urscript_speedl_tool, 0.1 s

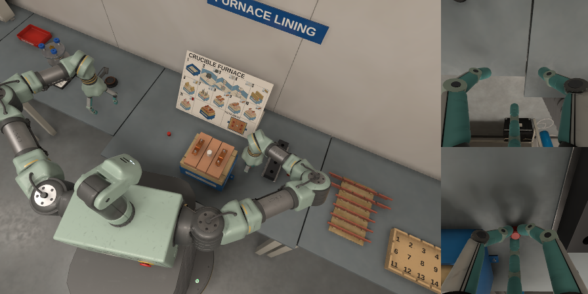R 197 1154 491, 0 100 0, 57 0 -82, 11, tips 0 -11 146, 12 7 146, -13 8 145. L -464 1012 714, 0 100 0, 99 0 10, 90, tips 0 54 147, 46 -27 147, -46 -27 147. Base. Camera 1953, 5 89 45, 100 -6 0

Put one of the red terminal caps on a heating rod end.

speedl(in_tool([0.000, -0.001, -0.048, 0.00, 0.00, 0.00]), a=5) # right
rq_move(240) # right
set_thumb([0.000, 0.000, 0.000]) # right
set_index([0.000, 0.000, 0.000]) # right
set_middle([0.000, 0.000, 0.000]) # right
speedl(in_tool([0.000, 0.000, 0.000, 0.00, 0.00, 0.00]), a=5) # left
rq_move(92) # left
set_thumb([0.000, 0.000, 0.000]) # left
set_index([0.000, 0.000, 0.000]) # left
set_middle([0.000, 0.000, 0.000]) # left
set_base([0.000, 0.000, 0.00])
